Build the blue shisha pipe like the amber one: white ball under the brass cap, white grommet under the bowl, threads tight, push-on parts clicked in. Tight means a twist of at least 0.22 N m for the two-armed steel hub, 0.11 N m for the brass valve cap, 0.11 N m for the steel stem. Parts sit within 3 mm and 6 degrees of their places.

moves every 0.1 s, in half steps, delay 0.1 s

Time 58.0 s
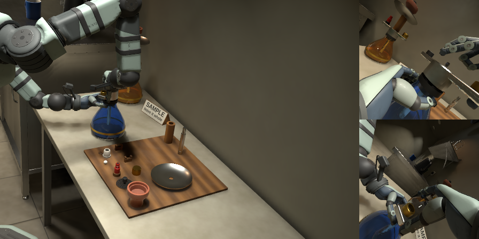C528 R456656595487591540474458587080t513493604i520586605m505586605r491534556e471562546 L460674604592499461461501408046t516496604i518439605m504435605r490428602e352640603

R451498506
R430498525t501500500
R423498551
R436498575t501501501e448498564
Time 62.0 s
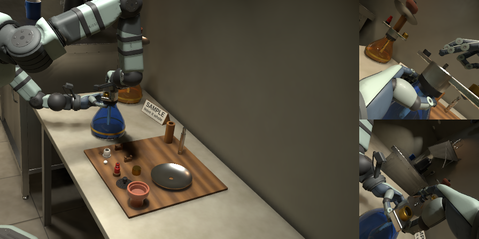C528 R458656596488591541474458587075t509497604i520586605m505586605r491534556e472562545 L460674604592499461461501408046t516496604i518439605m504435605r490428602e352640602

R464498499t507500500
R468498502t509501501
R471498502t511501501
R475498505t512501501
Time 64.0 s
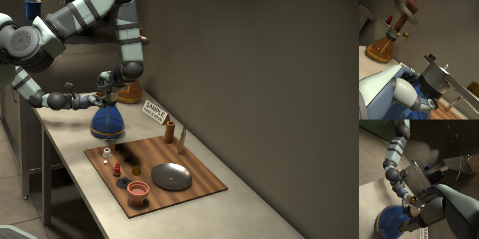C528 R457652575488595528444470577071t515495605i520579606m505579605r491534556e468553540 L460674604592500461461500408054t516500604i518436605m504433605r491425602e351639604

R522568404489444478500t498499500i500489500m500488500 L496494499t496504500i500486500m500489500r499489500
R519578410491446477500i500489500m500488500 L496488498t497505500i500487500m500488500r499490500
R516588419493448475500i500490500m500495500 L497480496i500491500
R515596431497450475500t500499500i500496500m500495500 L495474495t500501501r500496500
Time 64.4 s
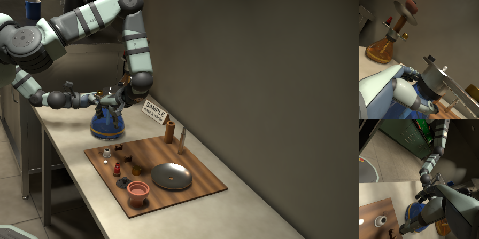C528 R463668554495598518414487550058t513494605i520566606m505564606r491534556e472562544 L460672604592500461461500408074t513506604i518420606m504419605r490412602e351638605

R510594451499458480500t500501500m500498499 L492470497r500499500
R506584465500470486500t500510502i500497499m500494498r500500499 L494472497r500501500
R501560480499484492500t500501500i500498500m500498500r501500500 L496478498r500502500
R499538490501492496500t500502499r501500500 L497484496t500499500r500503500
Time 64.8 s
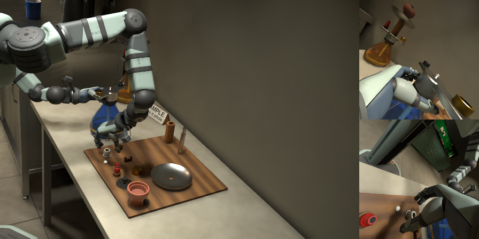C528 R466688544503599517403499524048t512499606i520561605m505559605r492534555e477581549 L459666604592500461461500408076t513506605i518417606m504417605r490411602e349634609

R499516496500498498500t500502499r500500501 Lr500503500
Rt500507499 Lr500503500
Rt500510500r499500500 Lr500503500
R498498500t500511500
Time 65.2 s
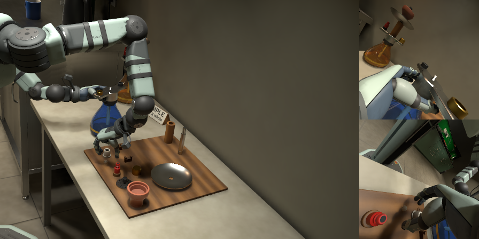C528 R466691544503598517403499523045t513502605i520561606m505560606r492534556e477583549 L459665603592500461461500408075t513505605i518417606m504417605r490415602e349633609

Rt500511500 Lr500501500
Rt500505500i500499500
Rt501513498i499493498m500494497r500500498
Rt500501500i500500499m501500500r501500500 L496498499
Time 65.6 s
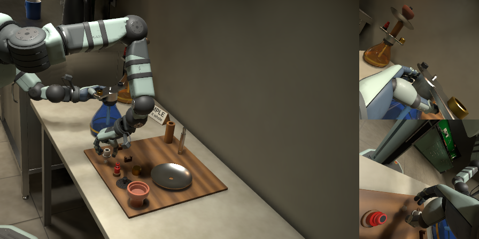C528 R466691544503598517403499523034t513513605i520560606m505560606r491534555e477583549 L459665603592500461461500408075t513505605i518417606m504417605r490416602e349633609

Rt500503500i500502500m500502500
Rt499500501r500500501
hold
R498498500
R496500499
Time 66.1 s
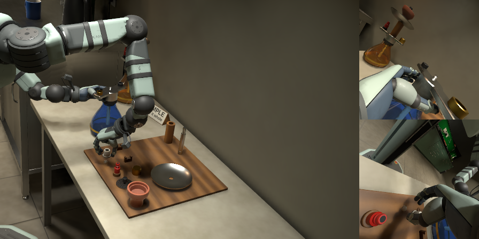C528 R466691544503598517403499523030t513518605i520561605m505561605r492534555e477583549 L459665604592500461461500408075t513505605i518417606m504417605r490416602e349633609

R496504499
R496512499
R496522499
R494528499500498498500t500506500i500497500m500497500
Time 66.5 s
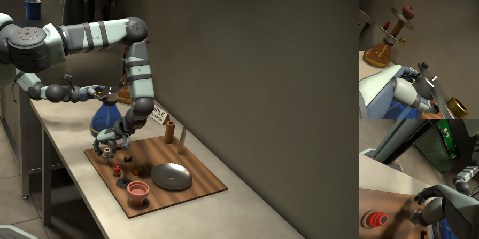C528 R466693544504598517403500523030t512518605i520561605m505561605r492534555e477584549 L459665604592500461461500408075t513505605i518417606m504417605r490416602e349633609

R496528499t500507500i500495500m500495500
R496524499t500507499
R498516498t500506499i500495500m500495500
R498508498t500505500i500495500m500495500
